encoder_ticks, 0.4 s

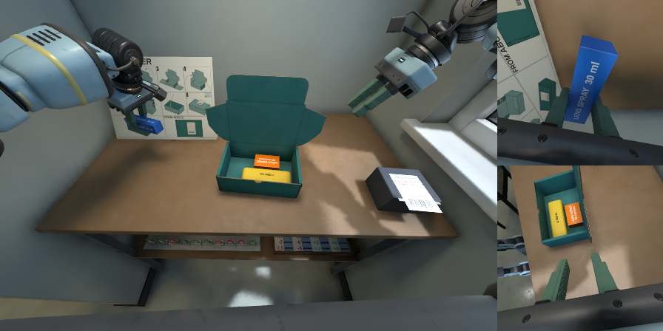R joints 140 54 -97 81 -53 81 -53, 579 -286 243, 8 54 -84, 99 -17 -1, 34. L joints 130 29 -98 56 -100 93 -86, 687 336 146, 11 30 -95, -93 38 1, 32. Torso joints 357. Base. Head -2 49. Camera 210 -3 455, 66 -3 -75, -4 -100 0
3642,2667,942,2964,1442,2971,1439,34,3523,2373,930,2681,915,3108,1066,32,357,0,0,2048,2022,2601

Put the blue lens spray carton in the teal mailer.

3643,2667,942,2965,1442,2971,1440,34,3547,2431,951,2999,926,3093,1032,30,357,0,0,2048,2023,2601
